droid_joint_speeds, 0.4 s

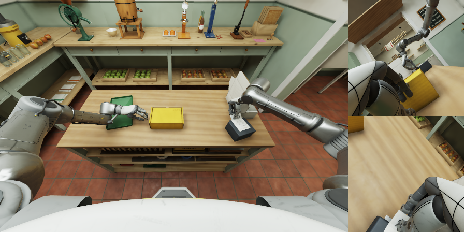R joints 34 63 -43 106 63 -76 25, 581 -376 892, -39 -13 -91, 87 29 -41, 2, tips 16 38 135, 25 57 136, 6 55 136, -12 57 132. L joints 60 51 -115 64 27 69 33, 598 203 845, 0 -67 -74, 0 74 -67, 21, tips 15 -32 134, 25 -69 136, 7 -69 136, -11 -43 71. Torso joints 783. Base. Head 0 52. Camera 131 0 1474, 61 0 -79, 0 -100 0

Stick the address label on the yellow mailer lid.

[0.00, 0.00, 0.00, 0.00, 0.01, 0.00, 0.00, 1.00, 0.006, 0.036, -0.015, -0.004, -0.016, -0.010, -0.002, -0.014, -0.006, 0.000, -0.002, -0.004, 0.00, -0.01, 0.00, -0.01, 0.00, 0.01, 0.00, 0.79, 0.000, 0.000, 0.000, 0.000, 0.000, 0.000, 0.000, 0.000, 0.000, 0.000, 0.000, 0.000, 0.000, 0.000, 0.000, 0.000, 0.00, 0.00]
